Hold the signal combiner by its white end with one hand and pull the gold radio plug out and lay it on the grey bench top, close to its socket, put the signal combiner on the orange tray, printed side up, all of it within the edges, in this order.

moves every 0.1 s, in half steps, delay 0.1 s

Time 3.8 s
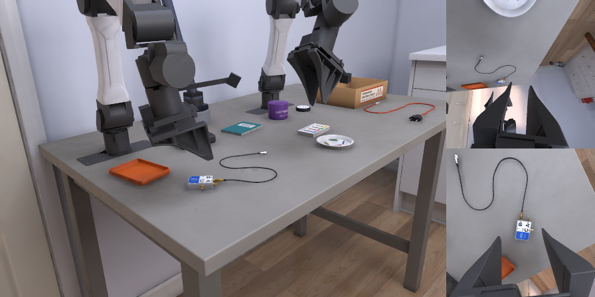C520 R491561416525597503523497403075 L550546449456571445557474422032

R514548495 L435462467462540492500
R512534495 L447464474466532495500
L463466482474524497497
L474470489480516497497
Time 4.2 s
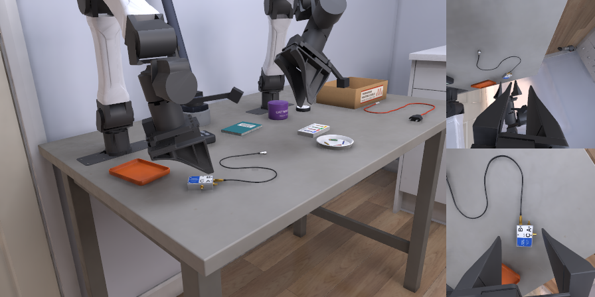C520 R492566416526596503516499401075 L544545446450566444545465418032

hold
L486474495
hold
hold
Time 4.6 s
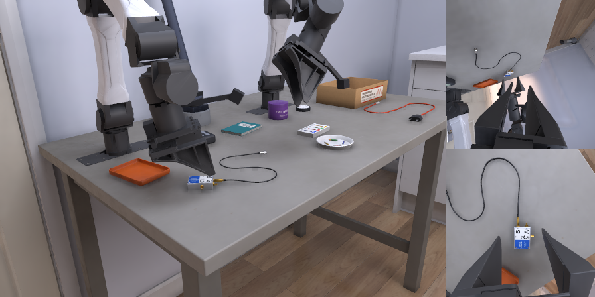C520 R492566414527596502516497401075 L542544444448564444541461418029

hold
R502532506504498502500 L472474495484512499500
R500548504502494506493 L454470488478522497500
R500562504 L435464483468532497500
R500568504502492508484 L415458478460542494500
R502562504 L405452478454548494500
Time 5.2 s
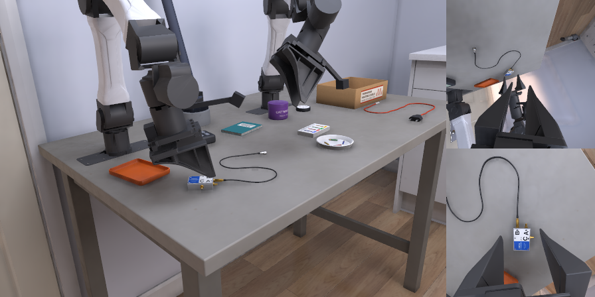C520 R492569414527596502516498401068 L540544444446563444537458417029

R504552502498494506495 L403448480450550494500
R504538500 L407444482450550494500
L413444484450546494500
R500522502 L422446489454540494500
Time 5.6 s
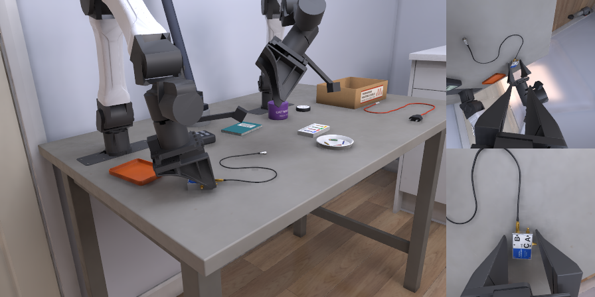C520 R493575415525597504518499402054 L529542441437556446521446419029

L434450491460534496500
L450458496468526497500
hold
hold
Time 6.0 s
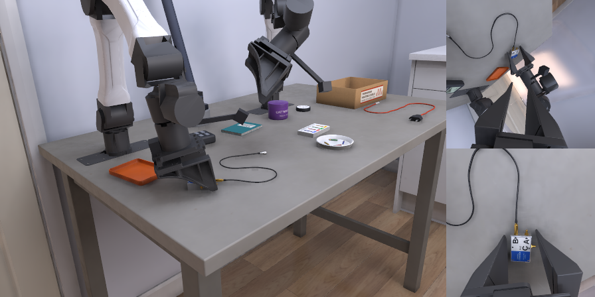C520 R493576414525597502518498402054 L520539440430550449508435425029

hold
R498516506502496502460
R498516506502496502460
R498516506502496502460 L488476505
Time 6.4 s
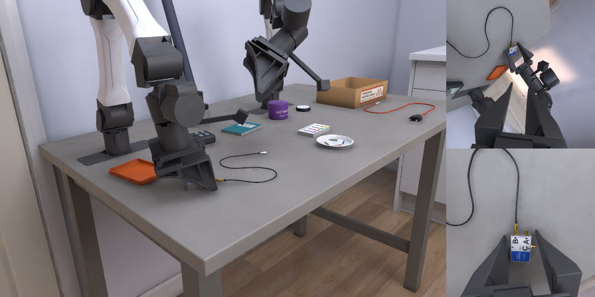C520 R493576414525597502518498402043 L519538439429549449506431427029

R498516508502498502490
R498516508502498502490
R498516508502498504490
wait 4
R492468502502500498500 L471504477494502502495
R484426497506502492500 L450532450496502502500
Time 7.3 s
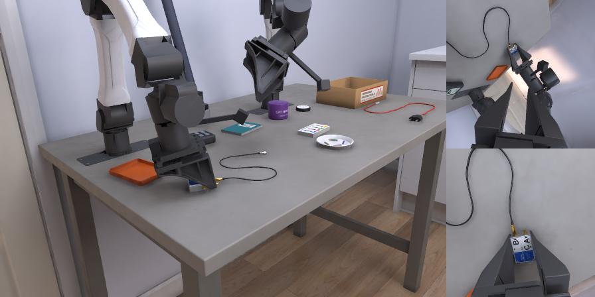C520 R493576414525597502518498402034 L519538439429548449505431428028

R464400496514506491500 L419560425496502504500
R448382500523508485500 L394588407496502506500
R446384500523510483500 L382604407496502506500
R449408512527510483500 L381600421496502506500
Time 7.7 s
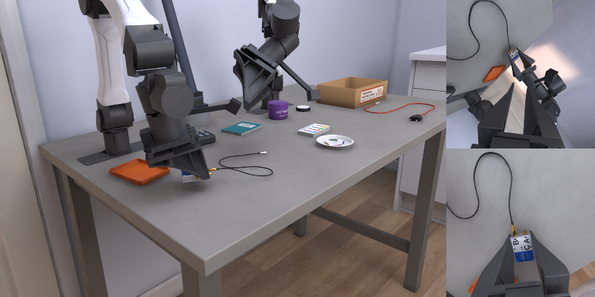C520 R489568412527596505514501401034 L510544432427547450505430428024

R463440526 L395572434492500508500
L414542442488500507500
R493470522 L442514452
hold
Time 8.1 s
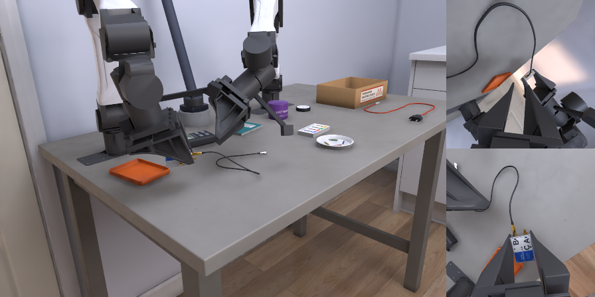C520 R482561414530594515510513401034 L495558426425546453504432427024

hold
L493494476
hold
hold
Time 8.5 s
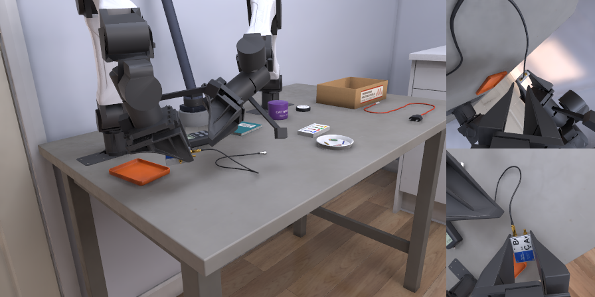C520 R482561415530594517511514402034 L493556424424543451506429429024

L485510475494500498500
L473516465490502496500
L464522458488504494500
L456528460486506493500
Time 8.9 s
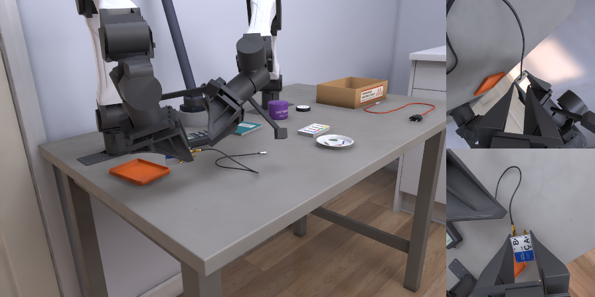C520 R482561415530594517511514402034 L493556422425543450506428430024

L455530466488506494500
L461528472488506494500
hold
L485512479
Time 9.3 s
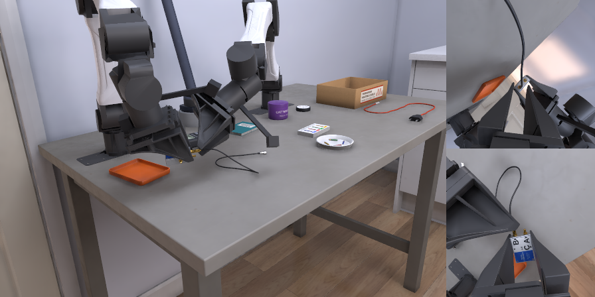C520 R482561415530594517511514402034 L488560420424543451502427432024

L491506482
hold
hold
hold
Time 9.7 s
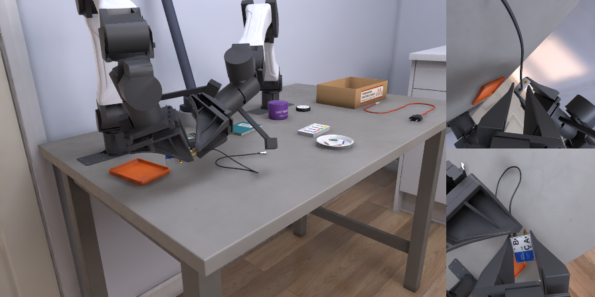C520 R482561415531594517511514402034 L487560419424543451501425433024

L493508488496500498476
L493508488
hold
hold
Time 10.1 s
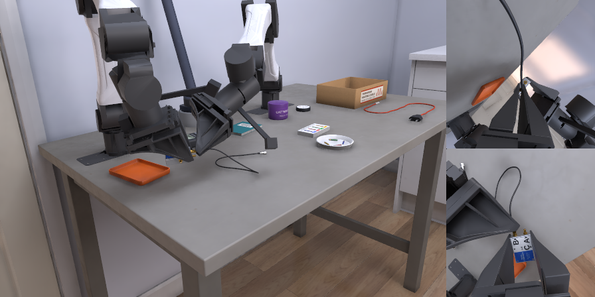C520 R482561415531594517511514402034 L487560419424543451501425433005

hold
hold
R484494503500500506500 L527512483498490494500
R466510509501500516500 L559516476502482490500
R451522514505502524500 L581516471503476488500
R439530519507502530500 L595514470503470486500
R433534521509502532500 L603514468503468486500
R431534523511502534500 L611512469503466484500
R431534525 L611512469
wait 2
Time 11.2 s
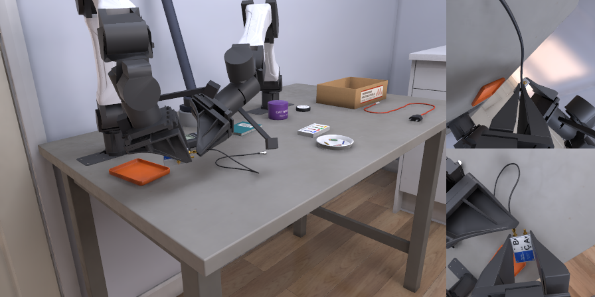C520 R479563414526595516509514401034 L491561417428545448503426433005

hold
hold
R486508511
hold
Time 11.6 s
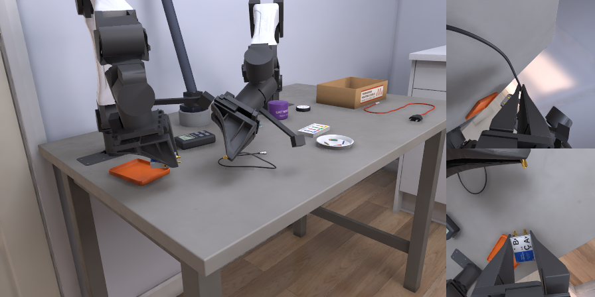C520 R474565417517597519507518402034 L503562413436548440507426434005

L498500502502498498500
L492514502512496499500
L484530499524494501500
L476540503536492500500
L468548505546490500500
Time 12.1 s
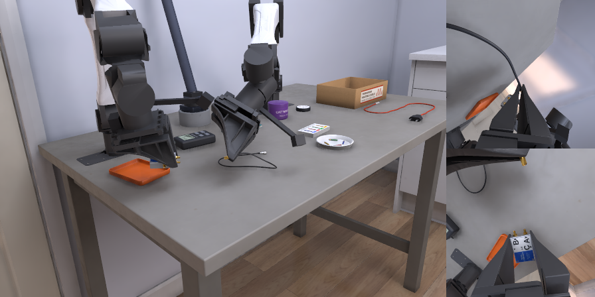C520 R474565417517597519507518402034 L503562413437549440508427432005

L465566521556488498500
L466580541564486497500
L472588557568484495500
L477586567570484493500
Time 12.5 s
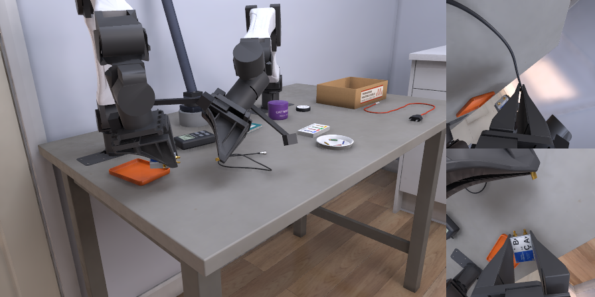C520 R474565417517597519507518402034 L498563412438556445511437423005

L483580569566484493500
L487576568560484493500
L493584564550486492500
L498594556540490492500
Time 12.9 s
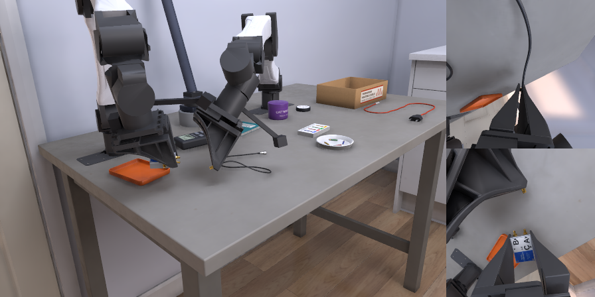C520 R474565417517597519507518402034 L495569417442569457515457411005

L500590546
L501576532
L501564524518496495500
hold
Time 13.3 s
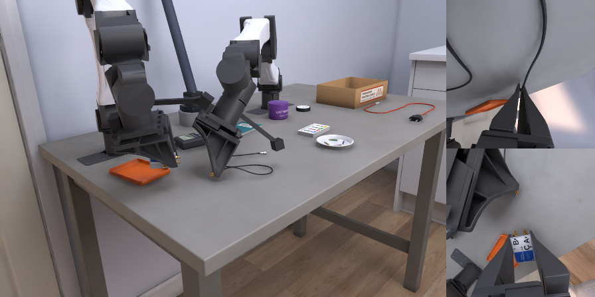C520 R474565417517597519507518402034 L495575421444573462516464408005

hold
hold
L497540514510498496513
hold
hold
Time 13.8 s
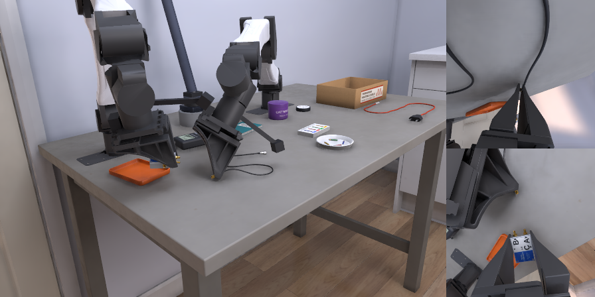C520 R474565417517597519507518402034 L496576421444574462517465408006

hold
hold
hold
R483502517498490500500 L519504531510502498500
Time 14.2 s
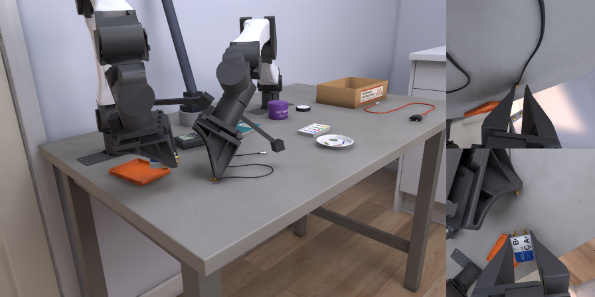C520 R474565417517597519507518402034 L496575420444573461517463408018

R477500523494480498500 L544466540508504500500
R469500531488468495500 L574442559506504500500
R463496532482458493500 L603422578
R461492532476450491500 L625406581502502500500
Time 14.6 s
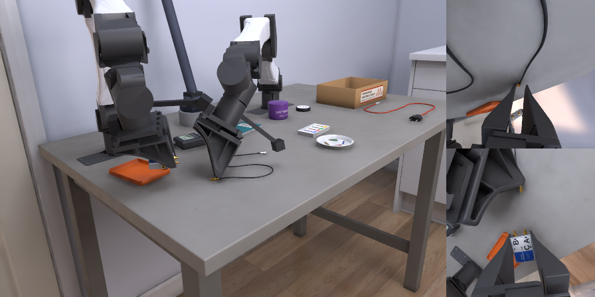C520 R472566419516597520510519402034 L497575422444573462516464408018

R456494536476444489500 L631394572492500502500
R452498540478440491500 L615402565486502503500
R450502542480438491500 L589424564
R448506544480438493500 L554450552
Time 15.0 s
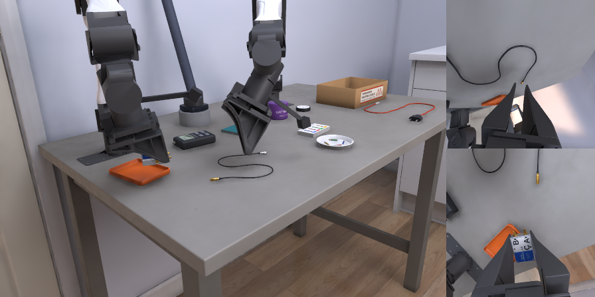C520 R468565423517597516529510405034 L515565432445575462518467407018

R450508546480436493500 L527470531
R450508546480436495500
R450508546482438495500
R454510542482440495500
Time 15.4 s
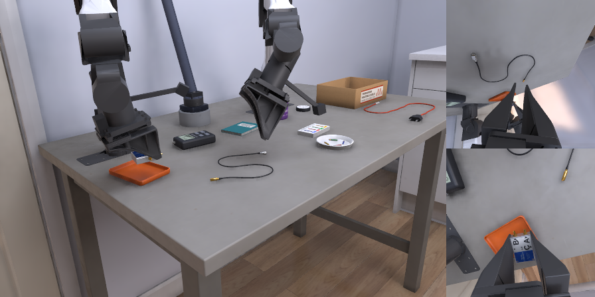C520 R461566430516598514553503415034 L522562439445574463517466408018

R458514538484446495500
R465520533486454497500
R471526523488462497500 L500478500492502502500
R479524513
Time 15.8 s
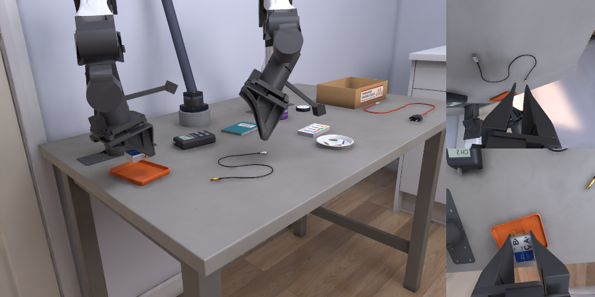C520 R457567435516598512568498427034 L522562439444574463516466407018

R486518505
hold
L498472496
hold
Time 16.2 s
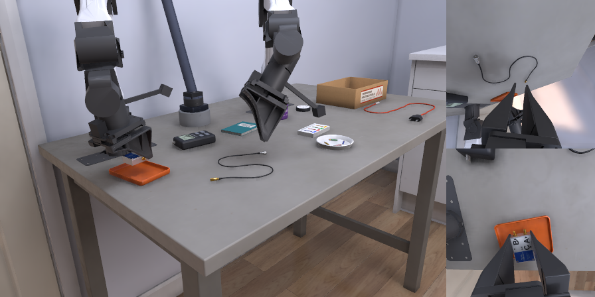C520 R455569437515598512575496434034 L522562440444574463516466407018

hold
R494518500500498502500
R492532502504500502500
R492544502
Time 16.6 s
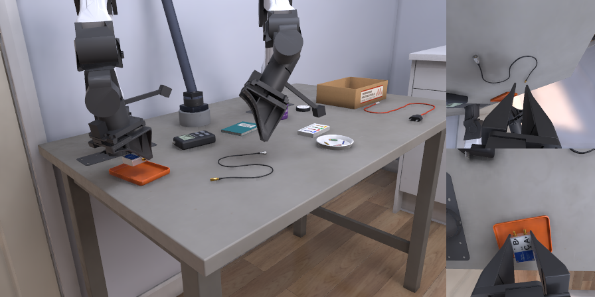C520 R455570436515598511576495435034 L522562439444574463516466407018

R492550502506500502500
R492548502
R494540498
hold
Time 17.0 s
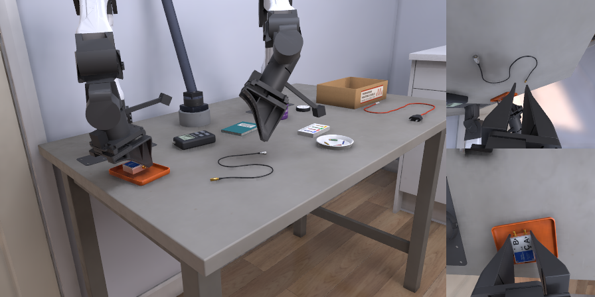C520 R454575437515598514576498435034 L522562439444574463516466407018

R494520496498498502500
hold
hold
R496514498500498502517
hold
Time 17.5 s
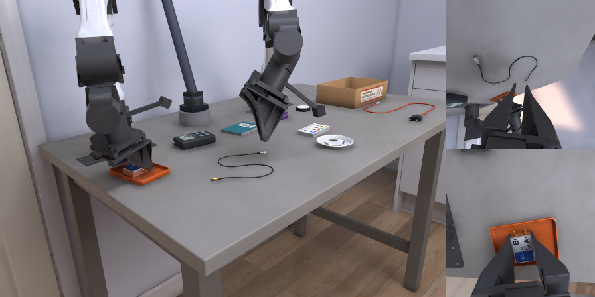C520 R454576436515598513576497435036 L522562439444574463516466407018

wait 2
R496488496
R496446492496500500500
R497404488
R497368484494498500500
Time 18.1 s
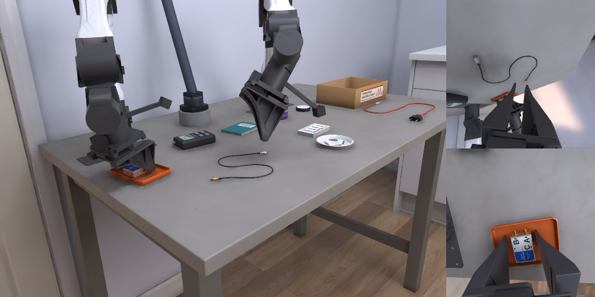C520 R454575437515598514576498435051 L522562439444574463516466407018

R495350486
R490358506
R485388525
R485426535
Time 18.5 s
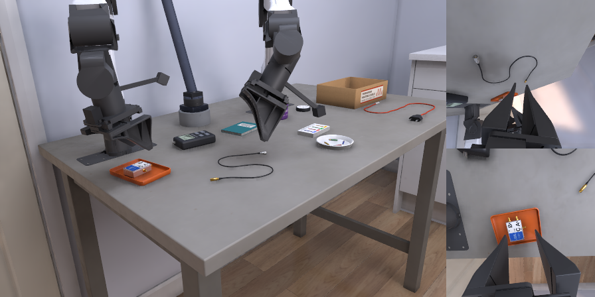C520 R455560431516598506576491435051 L522562439444574463516466407018

R487454533
hold
hold
hold
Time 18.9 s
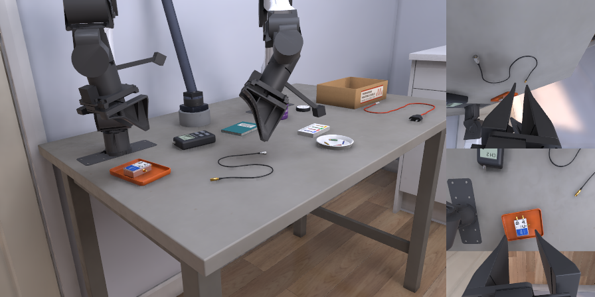C520 R454552435515598512576496435051 L522562439444574463516466407018

hold
hold
hold
hold
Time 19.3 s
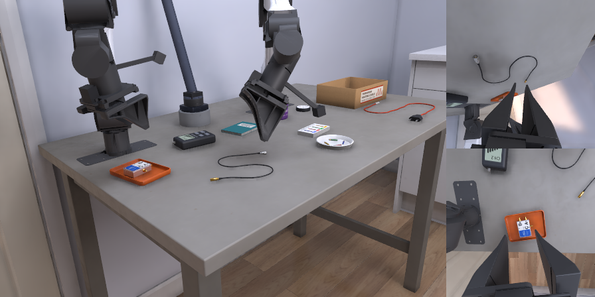C520 R453552436515598513576497435051 L522562439444574463516466407018

hold
hold
hold
hold
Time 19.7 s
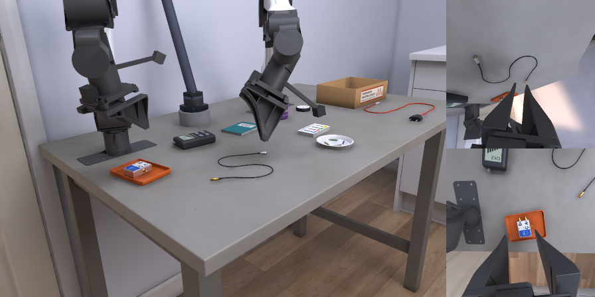C520 R453552436515598513576497435051 L522562439444574463516466407018

hold
hold
hold
hold
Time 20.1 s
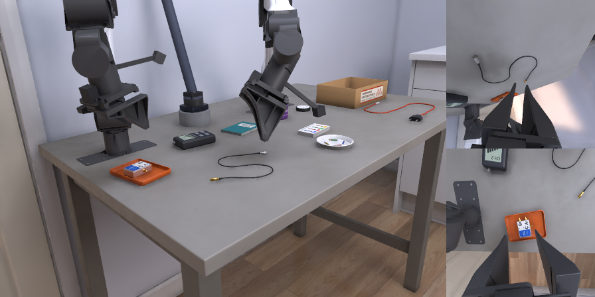C520 R453552436515598513576497435051 L522562439444574463516466407018

done
